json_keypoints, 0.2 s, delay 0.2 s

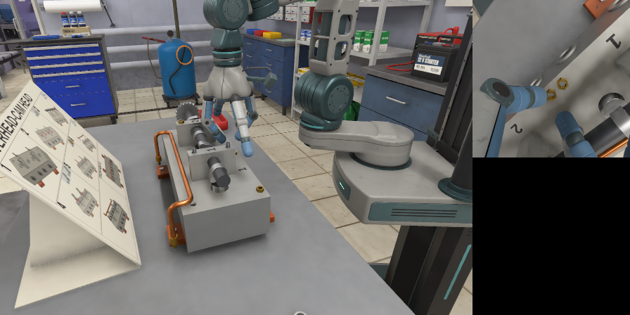R 454 112 141, 0 0 -100, 93 37 0, 20, tips 0 -20 158, 124 0 138, 0 20 158, -124 0 138. Base. Camera 386 738 413, 8 -88 -47, -100 -8 -3
{"arm": {"points": [454.5, 112.2, 261.0, 435.6, 104.1, 141.0, 473.2, 119.2, 140.9], "thumb": [0.0, -19.7, 157.6], "index": [124.1, 0.0, 137.6], "middle": [0.0, 19.8, 157.6], "ring": [-123.7, 0.0, 138.1]}, "base": [0.0, 0.0, 0.000]}

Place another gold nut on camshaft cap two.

{"arm": {"points": [453.6, 112.1, 241.6, 435.2, 104.3, 121.6, 472.4, 119.2, 121.6], "thumb": [0.0, -20.0, 157.4], "index": [124.2, 0.0, 137.6], "middle": [0.0, 19.4, 157.5], "ring": [-124.0, 0.0, 138.2]}}
